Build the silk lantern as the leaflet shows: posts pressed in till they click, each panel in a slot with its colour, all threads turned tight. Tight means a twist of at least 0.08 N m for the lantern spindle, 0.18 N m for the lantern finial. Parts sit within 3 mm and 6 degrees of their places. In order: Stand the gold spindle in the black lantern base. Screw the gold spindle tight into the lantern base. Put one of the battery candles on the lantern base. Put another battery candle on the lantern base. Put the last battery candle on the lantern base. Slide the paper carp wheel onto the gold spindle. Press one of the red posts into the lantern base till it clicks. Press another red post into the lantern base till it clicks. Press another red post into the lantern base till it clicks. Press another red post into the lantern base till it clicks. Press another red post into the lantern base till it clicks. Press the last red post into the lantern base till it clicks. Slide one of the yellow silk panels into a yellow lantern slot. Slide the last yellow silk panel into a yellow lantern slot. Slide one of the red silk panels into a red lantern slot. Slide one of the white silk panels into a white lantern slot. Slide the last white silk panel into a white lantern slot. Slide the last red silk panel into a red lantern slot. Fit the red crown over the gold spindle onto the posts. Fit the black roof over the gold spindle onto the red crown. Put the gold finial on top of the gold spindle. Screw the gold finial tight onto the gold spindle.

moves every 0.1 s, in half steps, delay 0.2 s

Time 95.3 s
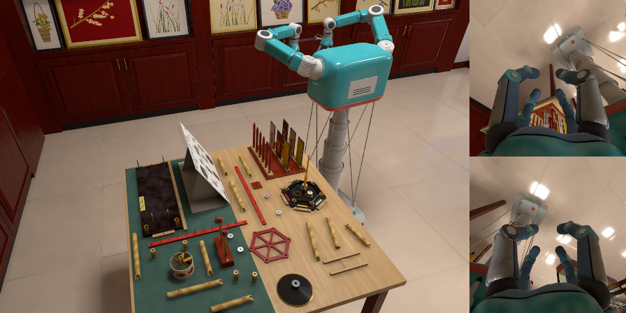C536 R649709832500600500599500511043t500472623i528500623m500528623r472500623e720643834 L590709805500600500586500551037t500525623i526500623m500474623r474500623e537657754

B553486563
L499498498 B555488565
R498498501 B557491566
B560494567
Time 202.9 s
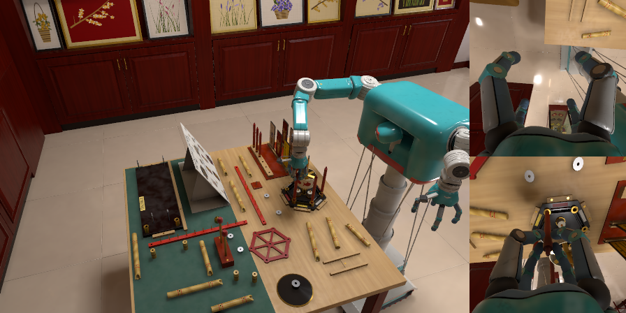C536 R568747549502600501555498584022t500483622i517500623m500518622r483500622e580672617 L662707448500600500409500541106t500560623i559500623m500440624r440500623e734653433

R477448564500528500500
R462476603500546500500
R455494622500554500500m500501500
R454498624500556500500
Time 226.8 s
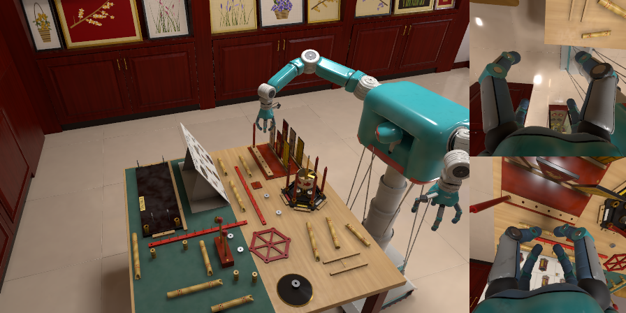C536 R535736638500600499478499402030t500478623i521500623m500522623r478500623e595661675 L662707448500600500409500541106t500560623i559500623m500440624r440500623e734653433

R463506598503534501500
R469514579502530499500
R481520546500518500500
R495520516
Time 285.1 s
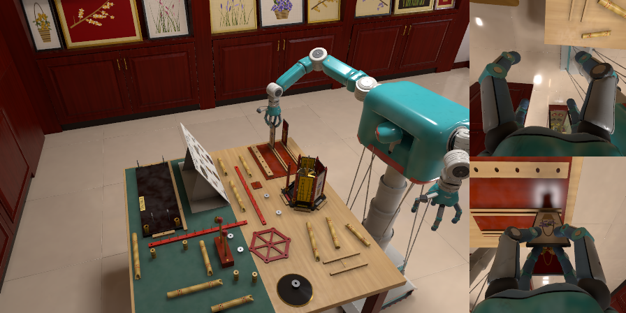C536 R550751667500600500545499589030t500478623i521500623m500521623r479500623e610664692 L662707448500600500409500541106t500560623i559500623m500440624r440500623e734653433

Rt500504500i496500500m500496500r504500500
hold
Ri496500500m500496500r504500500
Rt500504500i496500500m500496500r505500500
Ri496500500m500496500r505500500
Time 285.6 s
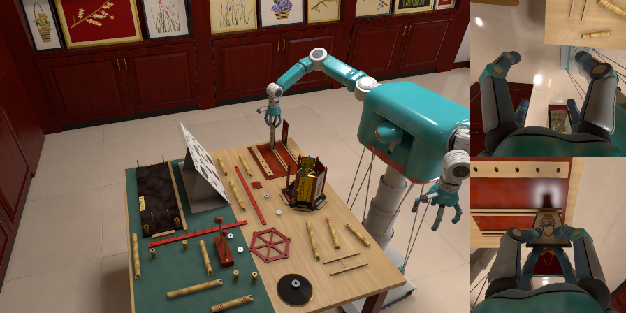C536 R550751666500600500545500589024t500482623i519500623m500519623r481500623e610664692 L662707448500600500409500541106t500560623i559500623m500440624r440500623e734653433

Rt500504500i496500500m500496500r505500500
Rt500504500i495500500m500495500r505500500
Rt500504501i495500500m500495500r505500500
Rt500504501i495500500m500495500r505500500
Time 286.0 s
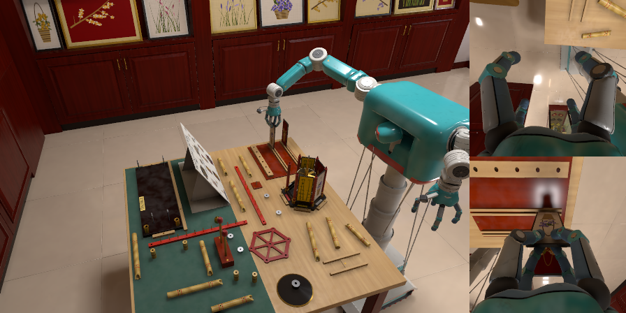C536 R551751666500600500545500589015t500486623i514500623m500514623r487500623e610664692 L662707448500600500409500541106t500560623i559500623m500440624r440500623e734653433

Rt500504500i495500500m500495500r501500500
Rt500503498i495500498m500496498r505500497
Rt500507495i488500493m500489493r513500493
Rt500512492i482500488m500482488r520500488
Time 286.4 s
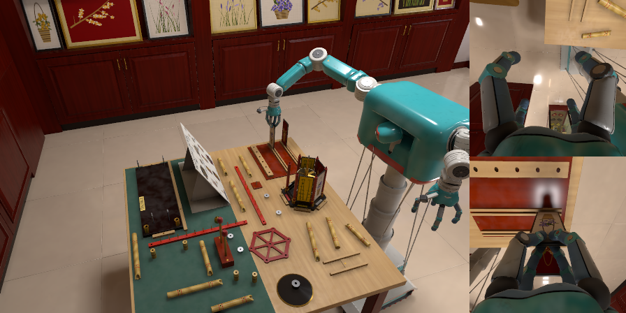C536 R550751666500600500545500589009t500489624i511500624m500511624r489500624e610664692 L662707448500600500409500541106t500560623i559500623m500440624r440500623e734653433

Rt500513493i482500488m500481488r520500488
Rt500512493m500483489r518500488
Rm500483489
Rt500511493
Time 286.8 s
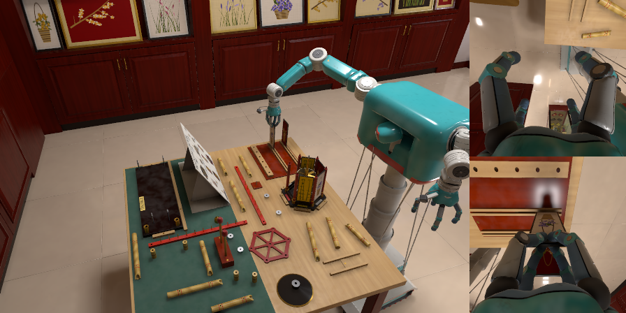C536 R551751666500600500545500589005t500491622i509500622m500509622r491500623e610664692 L662707448500600500409500541106t500560623i559500623m500440624r440500623e734653433

hold
hold
R500486500
R500470500
R502452499
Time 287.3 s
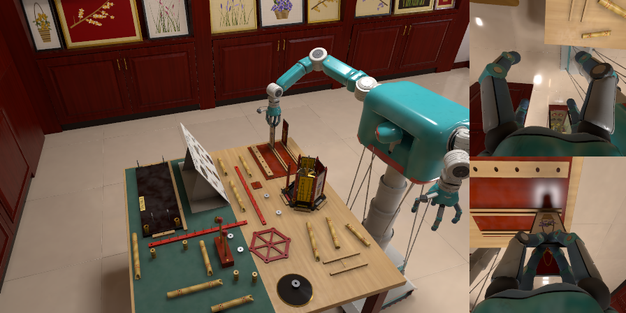C536 R550750666500600500545499589005t500491622i509500622m500509622r491500622e610664692 L662707448500600500409500541106t500560623i559500623m500440624r440500623e734653433

R503442491500504500500
R507450458500516500500
R513466424500528500500e487486485
R516482400502538499500
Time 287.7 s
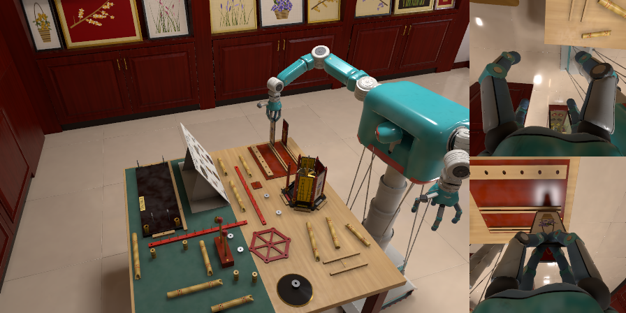C536 R551740663500600500550500587005t500491622i509500622m500509622r491500622e612661693 L662707448500600500409500541106t500560623i559500623m500440624r440500623e734653433

R517492391500542500500
R520498388500544500500
R520498388500544500500
R522498386500544500500
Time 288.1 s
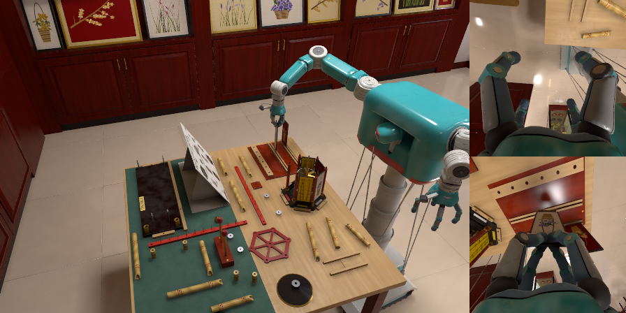C536 R555738640500600501573499568005t500491622i509500622m500509622r491500622e605660686 L662707448500600500409500541106t500560623i559500623m500440624r440500623e734653433

R522498386498544501500
R520496388498544501500e452498436
R520498388500542500500
R520498388500544500500
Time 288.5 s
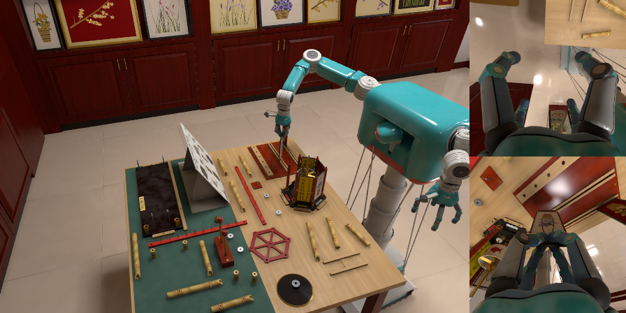C536 R559738615501600500591499541005t500491622i509500622m500509622r491500622e594661674 L662707448500600500409500541106t500560623i559500623m500440624r440500623e734653433

R521498390500544500500
R520500399498536501500
R518506414498528501500
R515512436500516500500
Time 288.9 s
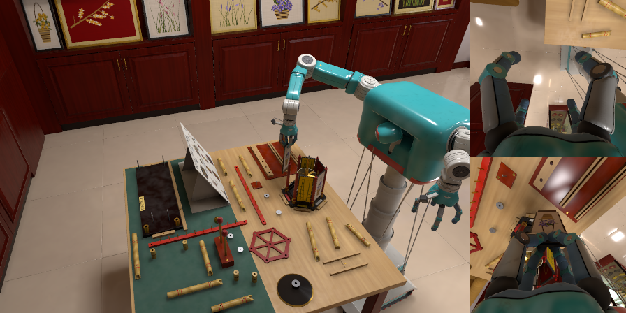C536 R564738591501600500599499512005t500491622i509500622m500509622r491500622e585662657 L662707448500600500409500541106t500560623i559500623m500440624r440500623e734653433

R511516456500508500500
R510514472e492502469
R506508481e496500480
hold
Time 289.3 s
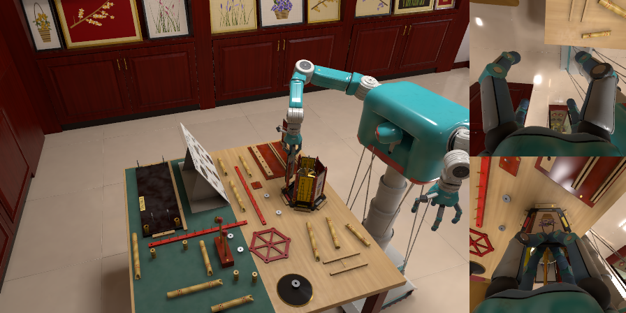C536 R566742581501600500600499504005t500491622i509500622m500509622r491500622e582664647 L662707448500600500409500541106t500560623i559500623m500440624r440500623e734653433

R504500499
hold
hold
hold
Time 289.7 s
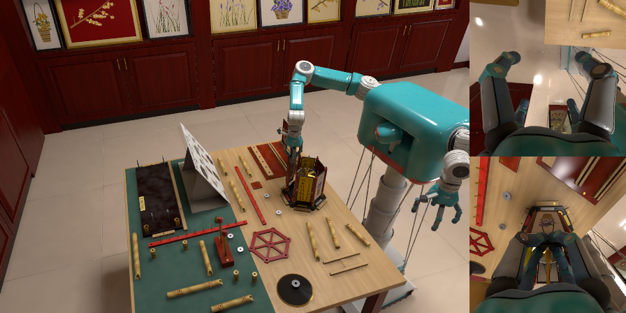C536 R567742579501600500600499504005t500491622i509500622m500509622r491500622e582664646 L662707448500600500409500541106t500560623i559500623m500440624r440500623e734653433

hold
hold
R504500494500498500500
R509502489501496497500
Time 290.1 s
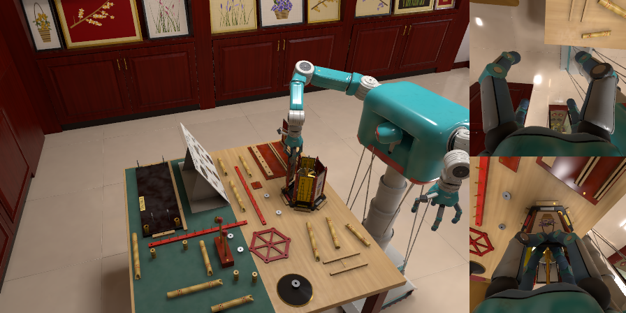C536 R567742579501600500600499504005t500491622i509500622m500509622r491500622e582664646 L662707448500600500409500541106t500560623i559500623m500440624r440500623e734653433

R513502487
R511502490
R508506493
R506512498
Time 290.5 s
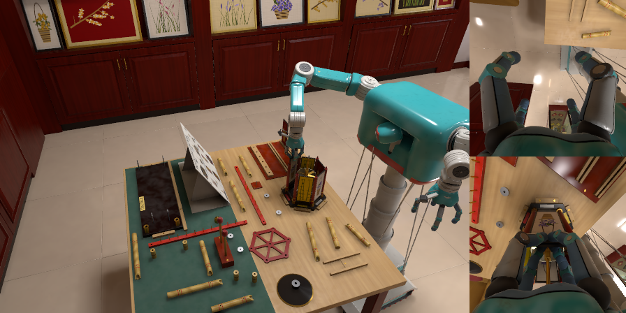C536 R569744577502600501600498506005t500491622i509500622m500509622r491500622e581665644 L662707448500600500409500541106t500560623i559500623m500440624r440500623e734653433

R503516501
R501516502
R500516500t500510494i482500488m499483489r518500489
R500514500
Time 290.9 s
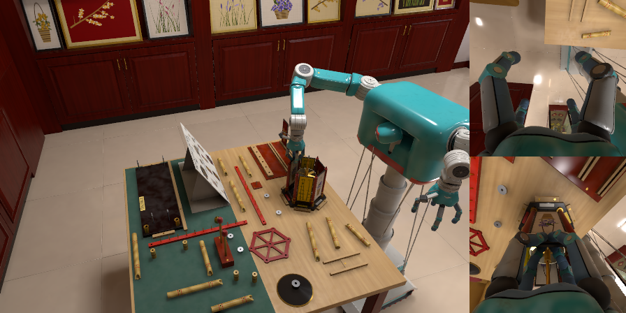C536 R569747577502600501600498506005t500491622i509500622m500509622r491500622e581667643 L662707448500600500409500541106t500560623i559500623m500440624r440500623e734653433

R501508502
hold
hold
hold
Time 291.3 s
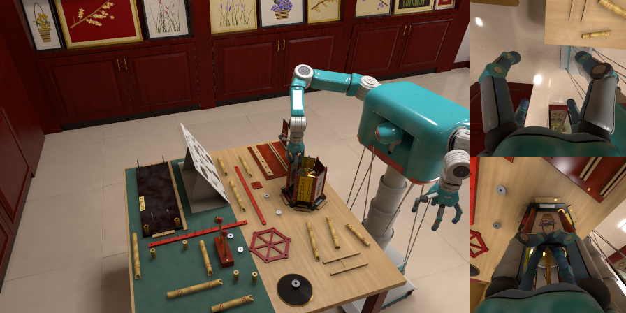C536 R569749577502600501600498506005t500491622i509500622m500509622r491500622e580668643 L663707448500600500409500541106t500560623i559500623m500440624r440500623e734653433

R500500500t500505497i490500495m499491495r509500495
R502498499t500500501i499500500m500499500r501500500
Rt500499500i501500500m500501500r499500500
R501498502t500498500i502500500m500502500r498500500
Rt500496499i503500499m500503499r497500499
Rt500495500i506500500m500505500r494500500
Rt500494500i507500500m500506500r493500500
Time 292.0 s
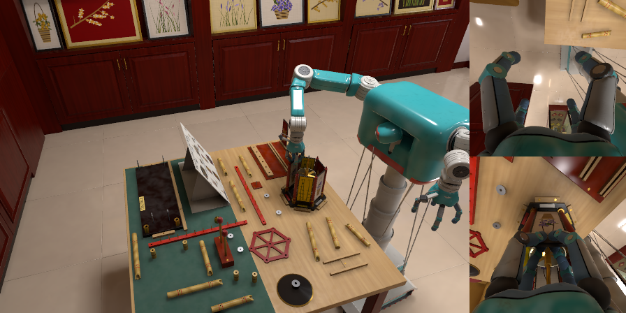C536 R569749577502600501600498506010t500488623i512500623m500512623r489500623e580668643 L662707448500600500409500541106t500560623i559500623m500440624r440500623e734653433

Rt500497501i505500501m500505501r495500501
hold
R502494499
R502478499
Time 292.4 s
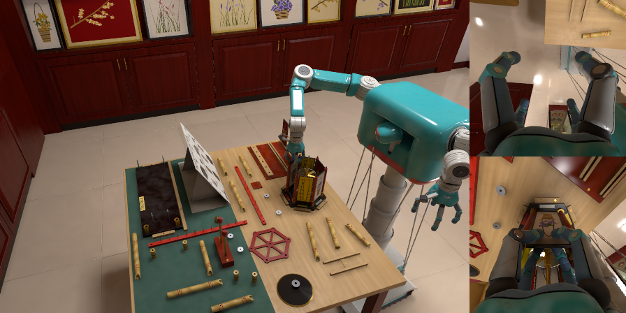C536 R569749577502600501600498506021t500482623i518500623m500517623r483500623e580668643 L662707448500600500409500541106t500560623i559500623m500440624r440500623e734653433

R503458501
R502430508500498500500
R500414521500494500500t500496500i504500500m500504500r496500500
R500434559498482501500
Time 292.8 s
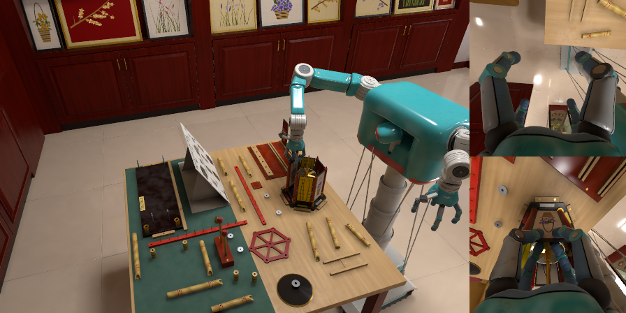C536 R569743577502600501600498506022t500483623i518500623m500518623r482500623e582664645 L662707448500600500409500541106t500560623i559500623m500440624r440500623e734653433

R503466600498468501500i503500500
R503492625500462500500e543490608
R502506630500460500500e554492607
R502510628500460500500
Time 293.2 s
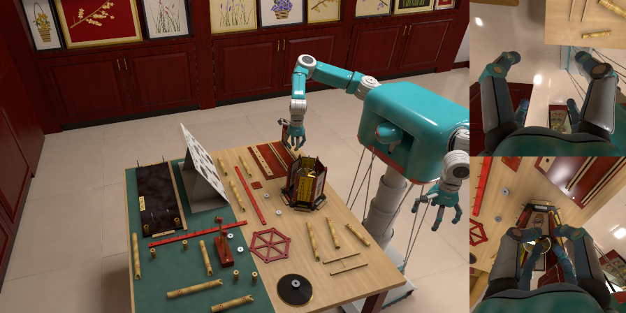C536 R569731592502600500597498523029t500479623i521500623m500521623r479500623e589659663 L662707448500600501409500541106t500560623i559500623m500440624r440500623e734653433

R502510628500460500500
R502510630500460500500
R502510630500458500500
R504508629500458500500
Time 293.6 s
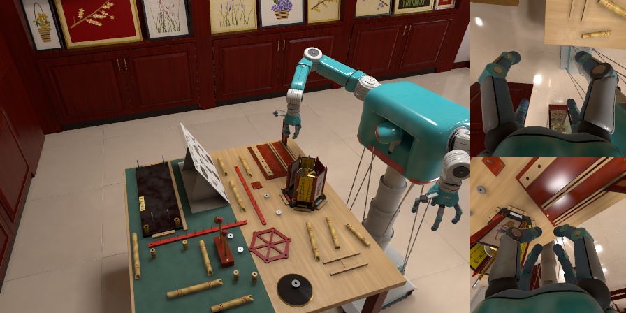C536 R569734620501600500586499550030t500479623i522500623m500522623r478500623e603659684 L662707448500600501409500541106t500560623i559500623m500440624r440500623e734653433

R502508628500460500500
R502510628500460500500
R502510628500460500500
R502516617500462500500
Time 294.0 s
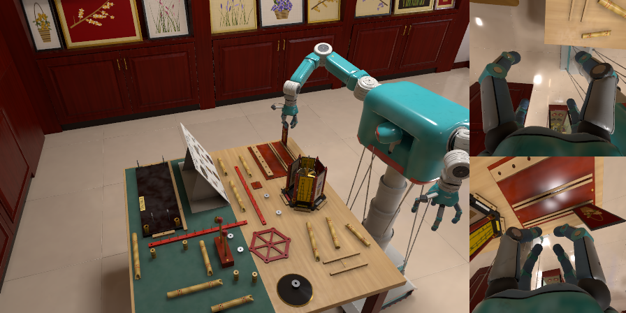C536 R569737648501600500568500574030t500479623i522500623m500522623r478500623e620658697 L662707448500600500409500541106t500560623i559500623m500440624r440500623e734653433

R502522598501468502500
R500524559501480502500
R500524521500492500500
R501514502
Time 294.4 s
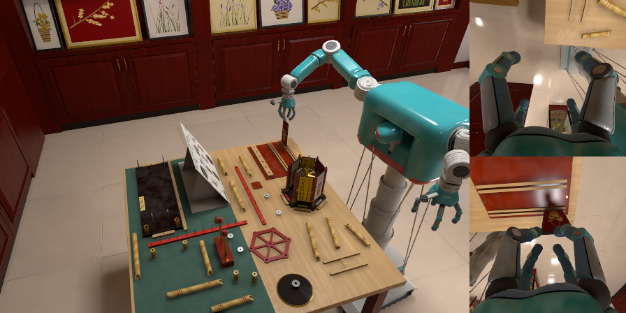C536 R569740670500600500549500587030t500479623i522500623m500522623r478500623e628657701 L662707448500600500409500541106t500560623i559500623m500440624r440500623e734653433

hold
hold
hold
hold
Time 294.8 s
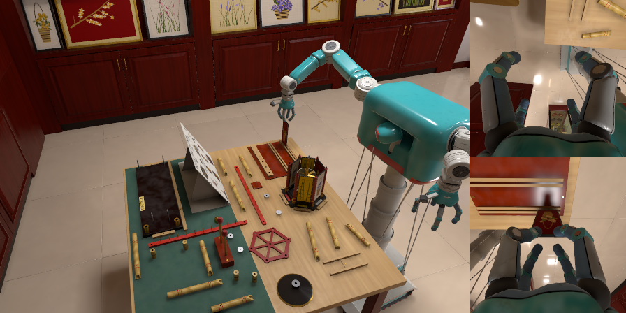C536 R569744673500600500546500589030t500479623i522500623m500522623r478500623e628657701 L662707448500600500409500541106t500560623i559500623m500440624r440500623e734653433

hold
hold
R500498500
R499498498
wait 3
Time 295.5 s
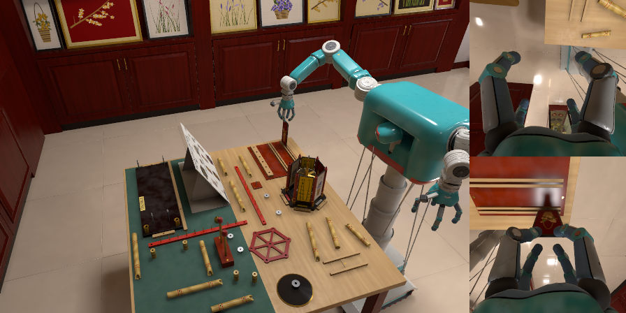C536 R569744672500600500546500589030t500479623i522500623m500522623r478500623e628658700 L662707448500600500409500541106t500560623i559500623m500440624r440500623e734653433

R501516502
R501534502
R500532500
R500522500
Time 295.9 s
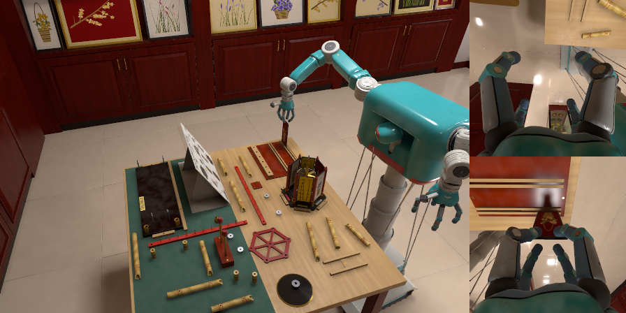C536 R569748672500600500546500589030t500479623i522500623m500522623r478500623e626658700 L662707448500600500409500541106t500560623i559500623m500440624r440500623e734653433

hold
hold
R501498502
Rt500505500i495500500m500495500r505500500
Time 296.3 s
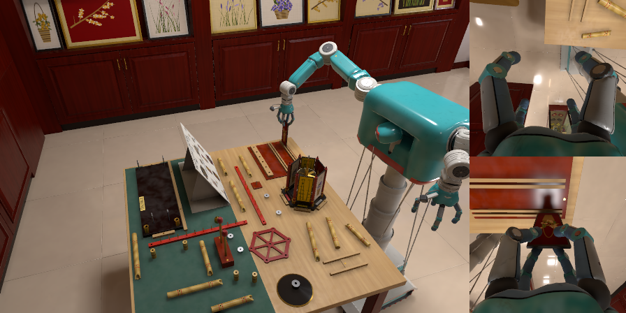C536 R569751672500600500546500589030t500479623i522500623m500522623r478500623e625659699 L662707448500600500409500541106t500560623i559500623m500440624r440500623e734653433

hold
Rt500505500i494500500m500495500r506500500
Rt500505500i494500500m500495500r506500500
Rt500505500i494500500m500495500r506500500
Rt500505500i494500500m500495500r506500500
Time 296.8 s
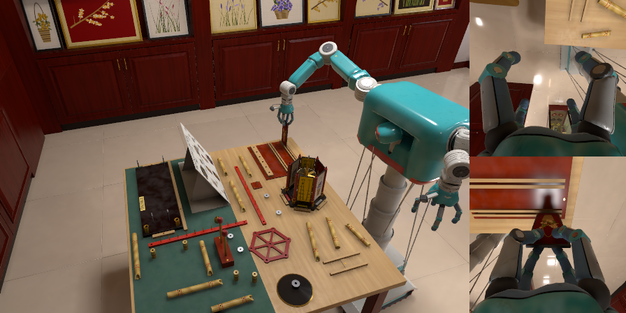C536 R569751672500600500546500589020t500484623i517500624m500517623r483500624e625659699 L662707448500600500409500541106t500560623i559500623m500440624r440500623e734653433

Rt500505500i494500500m500495500r506500500
Rt500505500i494500500m500495500r506500500
Rt500500499i498500499r501500499
Rt500505496i491500494m500492495r510500494
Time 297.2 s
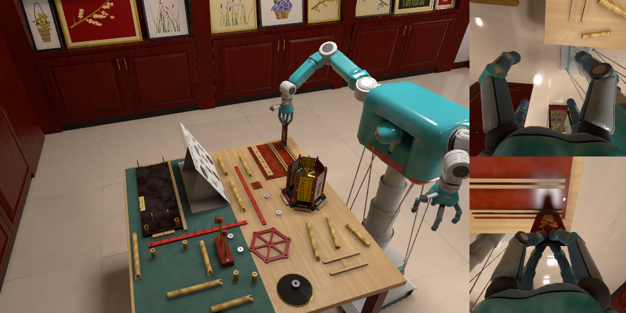C536 R569751672500600500546500589010t500489624i511500624m500513624r488500624e625659699 L662707448500600500409500541106t500560623i559500623m500440624r440500623e734653433

Rt500511493i484500489m500485490r517500489
Rt500515491i479500486m500481487r521500486
Rt500513493i480500488m500482489
Ri481500488r520500488
hold
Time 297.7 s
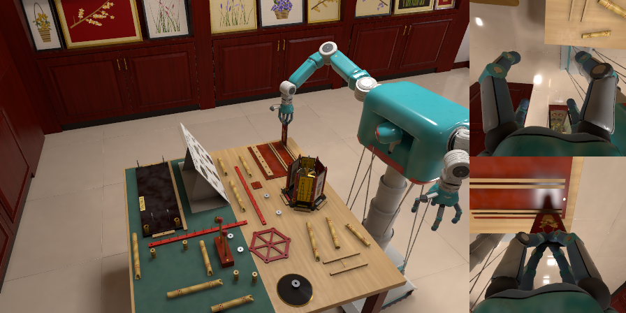C536 R569751672500600500546500589005t500491622i509500623m500510622r491500623e625659699 L662707448500600500409500541106t500560623i559500623m500440624r440500623e734653433

hold
R500484500
R500470500
R501452497
R499442492
R493450458
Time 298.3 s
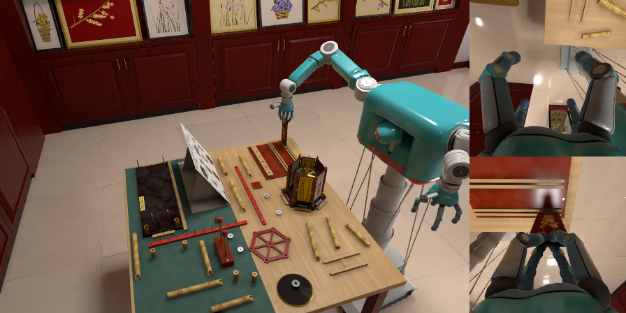C536 R569745672500600500546500589005t500491622i509500623m500510622r491500623e627658700 L662707448500600500409500541106t500560623i559500623m500440624r440500623e734653433

R486468425
R481484401
R479494391e431504463
R478498387e424504453
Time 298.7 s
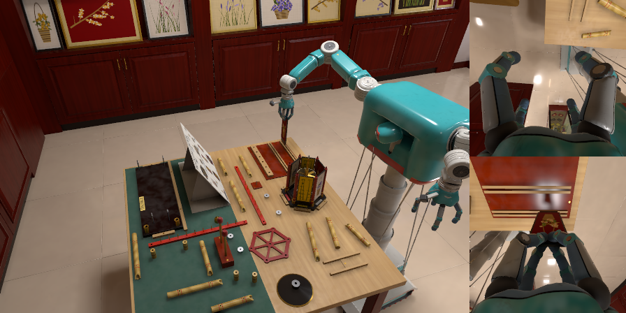C536 R566738658500600500546500589005t500491622i509500623m500510622r491500623e622658698 L662707448500600500409500541106t500560623i559500623m500440624r440500623e734653433

R478496387
R481498390
R479496389
R481498389
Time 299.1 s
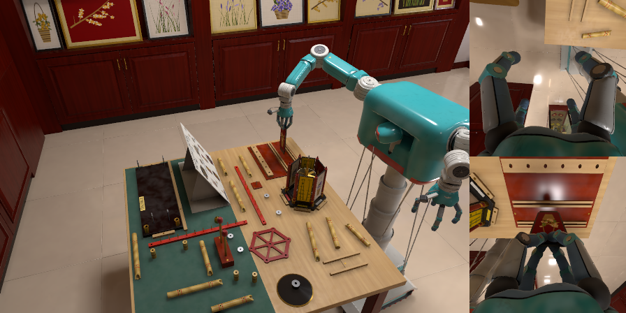C536 R562738634501600500546500589005t500491622i509500623m500510622r491500623e605660686 L662707448500600500409500541106t500560623i559500623m500440624r440500623e734653433

R481498389
R481498389
R481498389e444508407
R479496389e451508402
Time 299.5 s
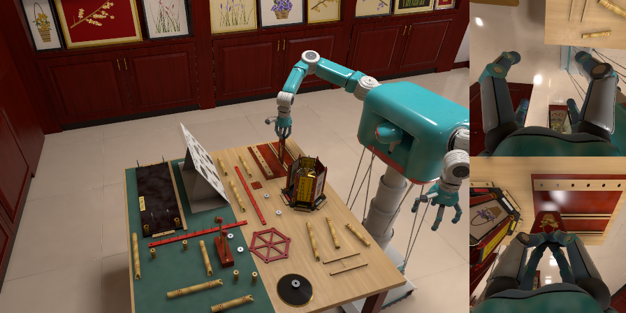C536 R557738609501600500546500589005t500491622i509500623m500510622r491500623e591662670 L662707448500600500409500541106t500560623i559500623m500440624r440500623e734653433

R479496389e460510402
R481498389
R481498389
R485498389
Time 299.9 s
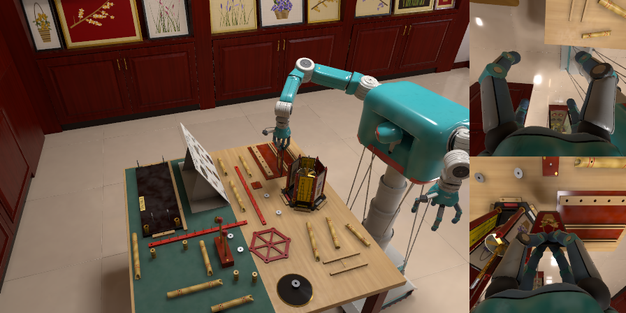C536 R552738585501600500546499589005t500491622i509500623m500510622r491500623e582664648 L662707448500600500409500541106t500560623i559500623m500440624r440500623e734653433

R493498393
R511502417
R530510444i482499489r519499488
R539514471499502503500i482499489r519499488
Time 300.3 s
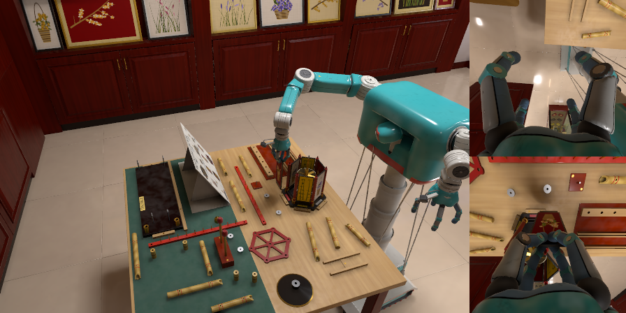C536 R551738564501600500546499589005t500491622i509500623m500510622r491500623e580667631 L662707448500600500409500541106t500560623i559500623m500440624r440500623e734653433

R541514489i482499489r520499488
R534510495i482499489r520499488
R522506497i482499489r519499488
R512502498i482499488r520499487
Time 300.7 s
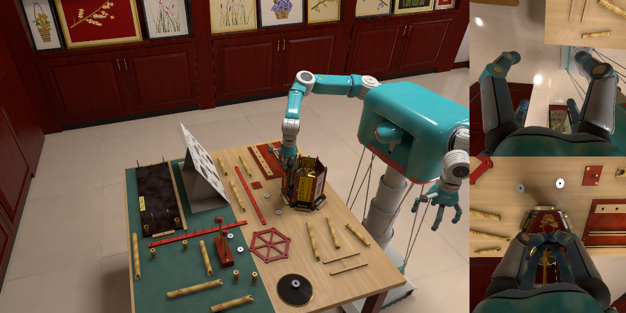C536 R559742558500600500546500589005t500491622i509500623m500510622r491500623e580669625 L662707448500600500409500541106t500560623i559500623m500440624r440500623e734653433

Ri482499488r520499487
Ri482499488r520499487
Ri482499489r520499488
Ri482499489r520499488
